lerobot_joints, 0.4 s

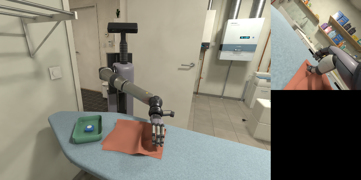R joints 95 -1 60 38 -139 -58 95, 769 -54 912, 51 -25 -82, 74 -36 57, 31, tips 13 17 105, 18 61 105, 3 62 105, -11 62 102. Torso joints 679. Camera 1124 -288 1279, -88 33 -33, 34 94 1
{"j1.pos": 94.8, "j2.pos": -1.3, "j3.pos": 59.8, "j4.pos": 37.5, "j5.pos": -139.2, "j6.pos": -57.5, "j7.pos": 95.0, "grip.pos": 39, "thumb_x.pos": 13.1, "thumb_y.pos": 17.3, "thumb_z.pos": 104.8, "index_x.pos": 18.1, "index_y.pos": 61.1, "index_z.pos": 104.9, "middle_x.pos": 3.4, "middle_y.pos": 61.6, "middle_z.pos": 105.0, "ring_x.pos": -10.6, "ring_y.pos": 61.5, "ring_z.pos": 102.3, "t1.pos": 678.7}

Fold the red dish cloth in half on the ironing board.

{"j1.pos": 97.3, "j2.pos": -1.5, "j3.pos": 60.9, "j4.pos": 41.4, "j5.pos": -136.5, "j6.pos": -61.2, "j7.pos": 93.8, "grip.pos": 39, "thumb_x.pos": 13.2, "thumb_y.pos": 16.8, "thumb_z.pos": 104.3, "index_x.pos": 18.1, "index_y.pos": 61.1, "index_z.pos": 104.9, "middle_x.pos": 3.4, "middle_y.pos": 61.6, "middle_z.pos": 104.9, "ring_x.pos": -10.5, "ring_y.pos": 61.7, "ring_z.pos": 102.3, "t1.pos": 678.7}
